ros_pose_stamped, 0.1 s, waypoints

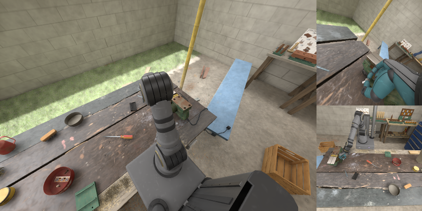R 449 -222 951, 11 5 -99, 12 -99 -4, 3, tips 15 27 90, 15 48 92, 5 37 56. Base. Head -38 52. Camera -1 112 1559, 49 -39 -78, -62 -78 0
pose: {position: {x: 0.4485, y: -0.2224, z: 0.9513}, orientation: {x: -0.996, y: -0.060, z: -0.058, w: 0.023}}
gripper: {position: 0.0025}
thumb: {thumb_x: 0.0145, thumb_y: 0.0274, thumb_z: 0.0904}
index: {index_x: 0.0153, index_y: 0.0477, index_z: 0.0919}
middle: {middle_x: 0.0055, middle_y: 0.0373, middle_z: 0.0565}
base: {forward: 0.0000, left: 0.0000, turn_left: 0.000}
head: {pan: -0.669, tilt: 0.899}

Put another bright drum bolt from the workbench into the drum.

pose: {position: {x: 0.4400, y: -0.2412, z: 0.9763}, orientation: {x: -0.987, y: -0.138, z: -0.075, w: 0.031}}
gripper: {position: 0.0000}
thumb: {thumb_x: 0.0147, thumb_y: 0.0301, thumb_z: 0.0894}
index: {index_x: 0.0155, index_y: 0.0451, index_z: 0.0906}
middle: {middle_x: 0.0055, middle_y: 0.0373, middle_z: 0.0564}
base: {forward: 0.0000, left: -0.0007, turn_left: 0.000}
head: {pan: -0.667, tilt: 0.899}
